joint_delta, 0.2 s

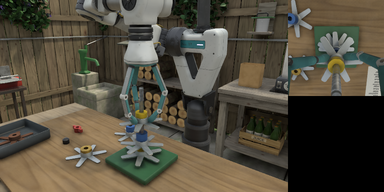R joints 118 9 -96 101 112 -84 26, 500 122 149, 0 -1 -100, 43 90 -1, 33, tips 0 -21 198, 21 13 199, -20 12 199. Torso joints 292. Base. Camera 873 512 376, -67 -68 -29, -71 70 -1

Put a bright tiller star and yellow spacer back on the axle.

R483501484513478521508485t500518494i473484489m526485489 B500500500
